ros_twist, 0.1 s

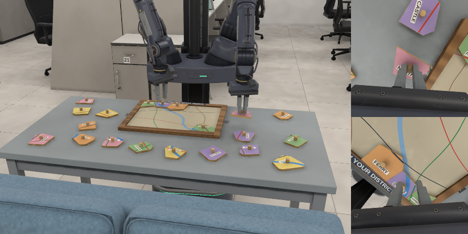R 352 -121 845, 0 0 -100, 72 -69 0, 29. L 489 238 849, 0 0 -100, 21 -98 0, 12. Base. Camera 1919 154 1450, -91 -12 -41, -13 99 -2

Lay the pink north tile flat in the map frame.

right_twist: {linear: {x: 0.037, y: -0.224, z: 0.004}, angular: {x: 0.02, y: 0.00, z: -0.19}}
right_gripper: {position: 0.029}
left_twist: {linear: {x: 0.042, y: -0.186, z: 0.002}, angular: {x: 0.01, y: 0.01, z: 0.03}}
left_gripper: {position: 0.009}
cmd_vel: {linear: {x: 0.000, y: 0.000}, angular: {z: 0.00}}
